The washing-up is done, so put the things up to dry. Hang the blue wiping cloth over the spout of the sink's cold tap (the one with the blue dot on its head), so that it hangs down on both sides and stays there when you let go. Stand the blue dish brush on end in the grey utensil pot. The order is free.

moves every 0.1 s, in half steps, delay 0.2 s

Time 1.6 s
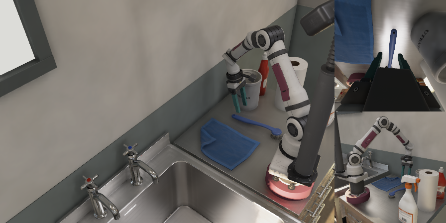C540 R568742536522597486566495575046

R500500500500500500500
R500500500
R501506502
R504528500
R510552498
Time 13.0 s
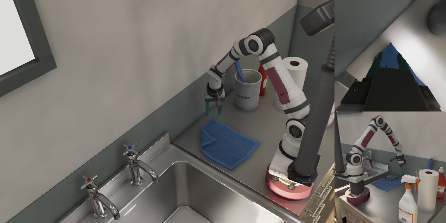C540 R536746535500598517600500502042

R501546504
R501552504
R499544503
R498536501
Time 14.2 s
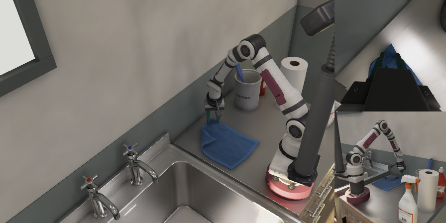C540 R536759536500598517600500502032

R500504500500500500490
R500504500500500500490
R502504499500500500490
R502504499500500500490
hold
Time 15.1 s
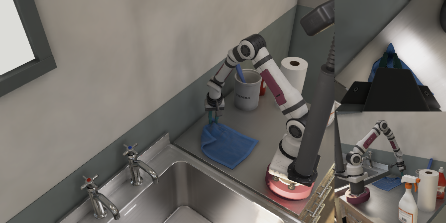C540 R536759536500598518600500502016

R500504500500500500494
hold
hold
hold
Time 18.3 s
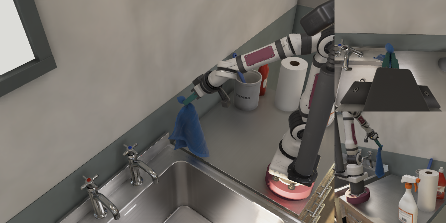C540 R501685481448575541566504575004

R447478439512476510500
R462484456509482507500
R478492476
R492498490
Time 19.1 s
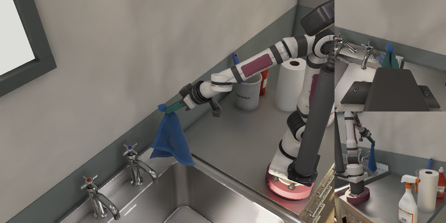C540 R489680467436567537551500586004

hold
hold
hold
hold
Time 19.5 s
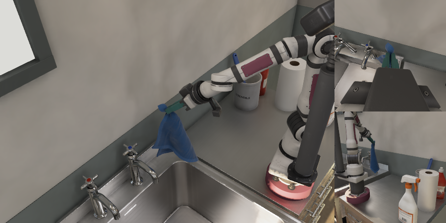C540 R489680467436567537550500586004

hold
hold
hold
hold
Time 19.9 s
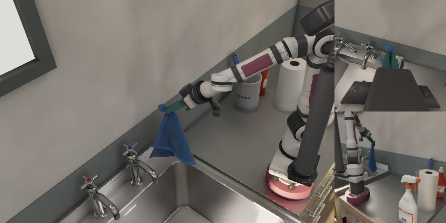C540 R489680467436567537550500586004

hold
hold
hold
hold
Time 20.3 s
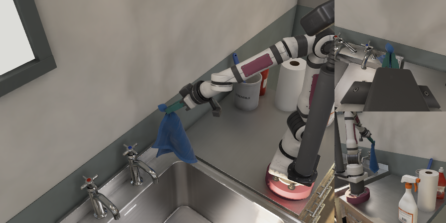C540 R489680467436567537550500586004

hold
hold
hold
hold
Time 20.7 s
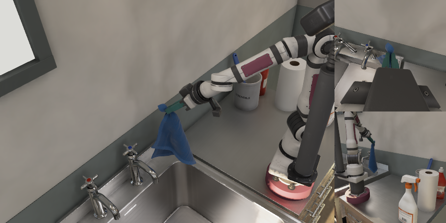C540 R489680467436567537550500586004

hold
hold
hold
hold
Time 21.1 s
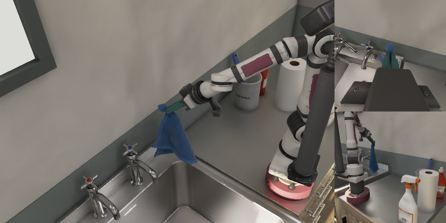C540 R489680467436567537550500586004

hold
hold
hold
hold
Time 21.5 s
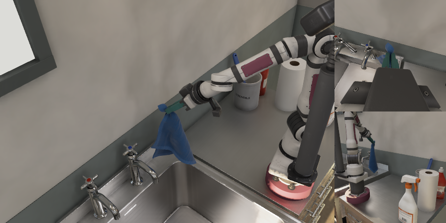C540 R489680467436567537550500586004

hold
hold
hold
hold
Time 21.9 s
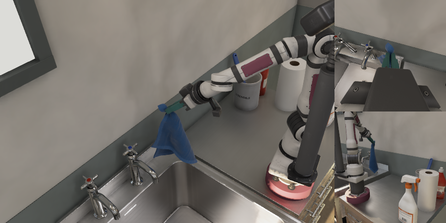C540 R489680467436567537550500586004

hold
hold
hold
hold
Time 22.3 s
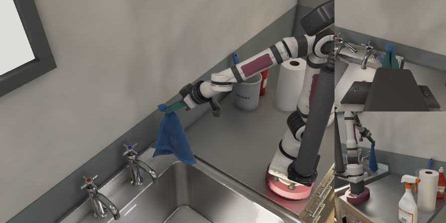C540 R489680467436567537550500586004

hold
hold
hold
hold
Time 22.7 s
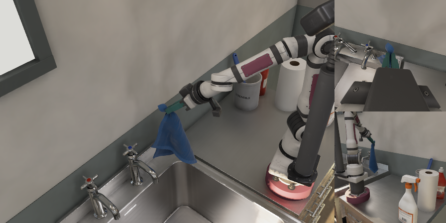C540 R489680467436567537550500586004

R480504480
R454508457
R437512440
R427514431
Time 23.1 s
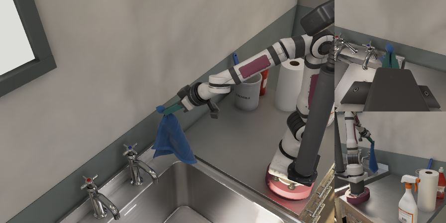C540 R484681463436567538551500586004

R423516426
R425518426
R428522427
R433524429
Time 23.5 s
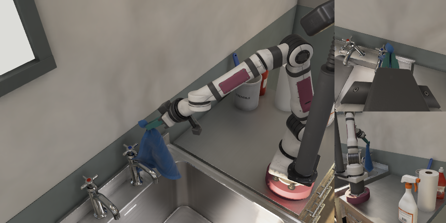C540 R469684448437568538551499586004

R435530430
R439536433
R445546439
R455554449
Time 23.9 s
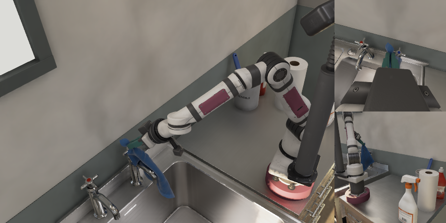C540 R455691434437567538551499586004

R462562456
R468570465
R478576474
R486580486
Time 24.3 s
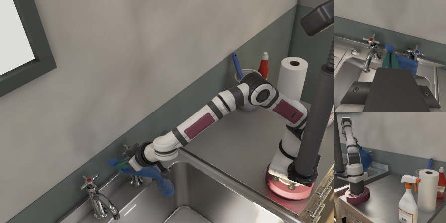C540 R447704424436567538551500586004

R497582499
R508580510
R516576520
R520568525
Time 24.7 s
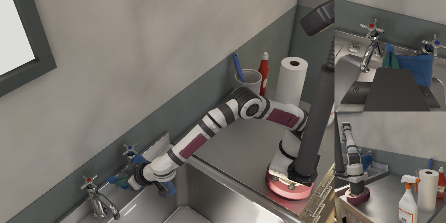C540 R446721424436567537550500586004

R521554522
R518538519
R511520511
hold
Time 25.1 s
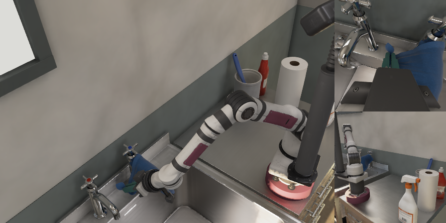C540 R450733428436567537550500587004

R501502502
hold
R500500500
hold
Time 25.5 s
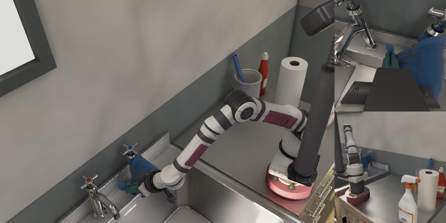C540 R450734429436567537550500586004

hold
hold
hold
hold
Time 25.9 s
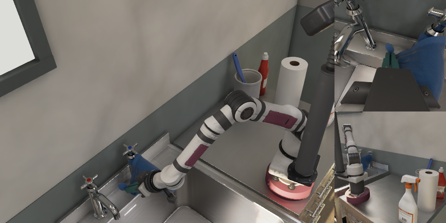C540 R450734429436567537550500586004

hold
R493498494500500500528
R489496489
hold
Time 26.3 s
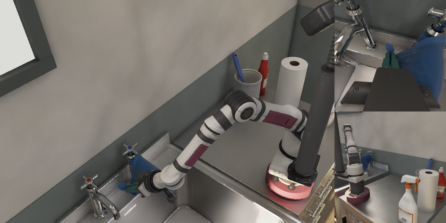C540 R450734428436567537550500586009

R499494496
R504476492
R512454487
R520440486
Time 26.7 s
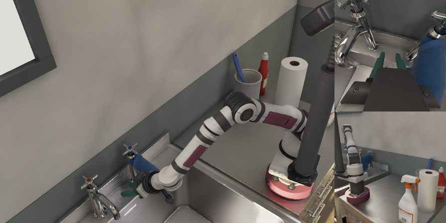C540 R449732427436567537550500586032

R527436488500500500538
R539432490
R553430493
R565432497
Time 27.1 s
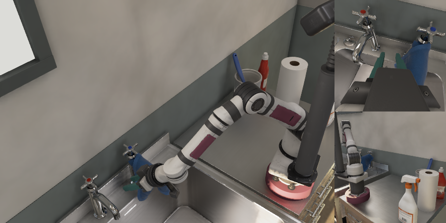C540 R455718424435567537550501587039

R573434500
R571438501
R563446502
R550458503
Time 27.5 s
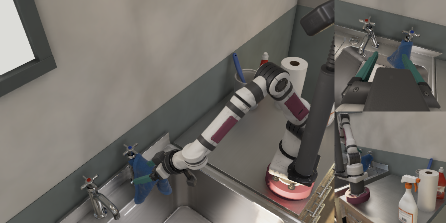C540 R470704423435567536550501587070

R537470501
R518484502
hold
R500500500
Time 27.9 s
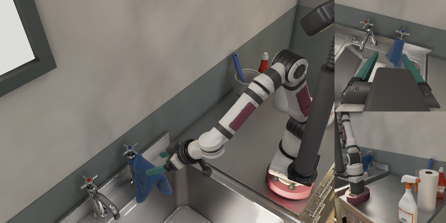C540 R478697424435567537550501587070

hold
hold
hold
hold
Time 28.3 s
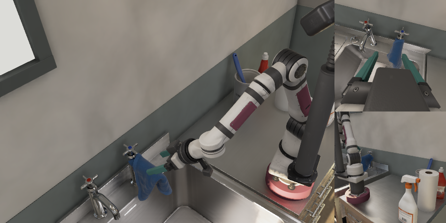C540 R478697424436567537550500587070

hold
hold
hold
hold
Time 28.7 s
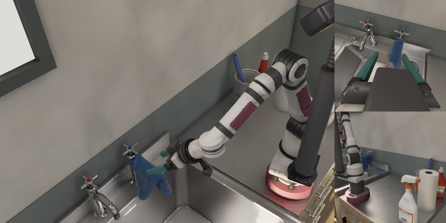C540 R478697424436567537550500587070

hold
hold
hold
hold
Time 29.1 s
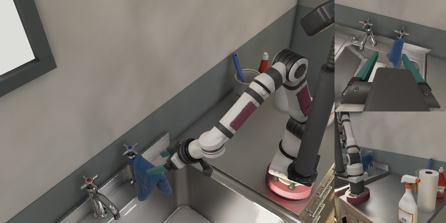C540 R478697424436567537550500587070

hold
hold
hold
hold
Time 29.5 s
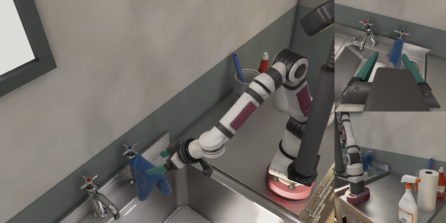C540 R478697424436567537550500587070

hold
hold
hold
hold
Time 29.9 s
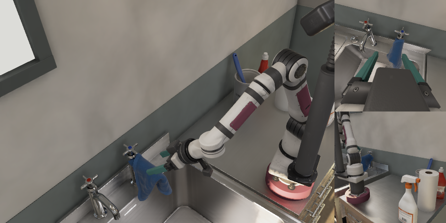C540 R478697424436567537550500587070

done
